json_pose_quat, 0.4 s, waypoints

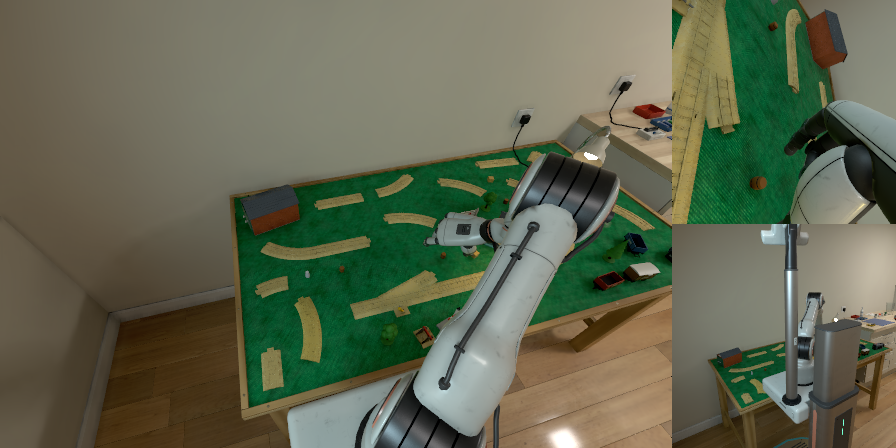R 553 -404 794, 36 -24 -90, 56 83 0, 75, tips 22 0 177, 22 130 178, 9 62 105, -14 57 94, -30 56 85. Base. Head -16 47. Camera 18 132 1617, 66 -18 -73, -27 -96 0
{"arm": {"position": [0.553, -0.404, 0.794], "rotation": [0.213, 0.285, 0.933, -0.065], "gripper": 0.075, "thumb": [0.022, 0.000, 0.177], "index": [0.022, 0.130, 0.178], "middle": [0.009, 0.062, 0.105], "ring": [-0.014, 0.057, 0.094], "little": [-0.030, 0.056, 0.085]}, "base": [0.000, 0.000, 0.000], "head": [-0.275, 0.817]}

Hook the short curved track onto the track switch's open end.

{"arm": {"position": [0.552, -0.404, 0.795], "rotation": [0.213, 0.285, 0.932, -0.066], "gripper": 0.051, "thumb": [0.021, 0.016, 0.177], "index": [0.022, 0.111, 0.174], "ring": [-0.014, 0.057, 0.093], "little": [-0.030, 0.055, 0.085]}}
